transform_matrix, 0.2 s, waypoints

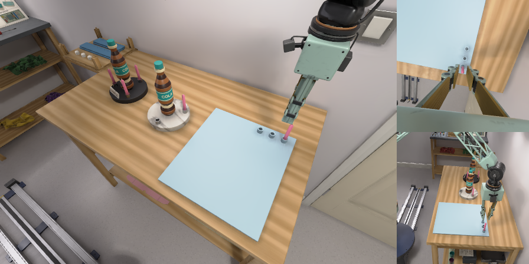R 872 -299 144, -1 1 -100, 100 7 -1, 26. Camera 365 -294 567, 53 36 -76, 53 -85 -3
matrix: -0.067 0.998 -0.006 0.872 0.998 0.067 0.015 -0.299 0.015 -0.005 -1.000 0.144; gripper: 0.026

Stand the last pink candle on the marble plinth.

matrix: -0.066 0.998 0.001 0.876 0.998 0.066 0.000 -0.317 0.000 0.001 -1.000 0.144
